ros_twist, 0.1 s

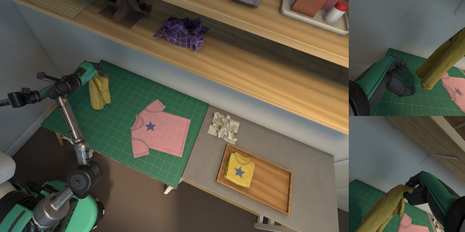R 722 -127 358, 53 7 -85, 85 -5 52, 0, tips 17 46 121, 21 62 125, 4 60 124, -13 56 122, -27 58 109. L 650 40 164, 33 -77 -55, -94 -35 -8, 62, tips 15 -9 125, 21 -85 126, 4 -85 125, -13 -86 122, -27 -88 110. Base. Camera 325 -625 1007, 48 9 -87, 39 -91 12

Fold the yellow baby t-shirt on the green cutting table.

right_twist: {linear: {x: 0.011, y: 0.008, z: -0.006}, angular: {x: 0.02, y: 0.02, z: -0.42}}
right_gripper: {position: 0.000}
right_thumb: {thumb_x: 0.000, thumb_y: 0.000, thumb_z: 0.000}
right_index: {index_x: 0.000, index_y: 0.000, index_z: 0.000}
right_middle: {middle_x: 0.000, middle_y: 0.000, middle_z: 0.000}
right_ring: {ring_x: 0.000, ring_y: 0.000, ring_z: 0.000}
right_little: {little_x: 0.000, little_y: 0.000, little_z: 0.000}
left_twist: {linear: {x: 0.000, y: -0.040, z: -0.035}, angular: {x: -0.19, y: 0.05, z: 0.49}}
left_gripper: {position: 0.064}
left_thumb: {thumb_x: 0.000, thumb_y: 0.000, thumb_z: 0.000}
left_index: {index_x: 0.000, index_y: 0.000, index_z: 0.000}
left_middle: {middle_x: 0.000, middle_y: 0.000, middle_z: 0.000}
left_ring: {ring_x: 0.000, ring_y: 0.000, ring_z: 0.000}
left_little: {little_x: -0.005, little_y: -0.009, little_z: -0.004}
cmd_vel: {linear: {x: 0.000, y: 0.000}, angular: {z: 0.00}}
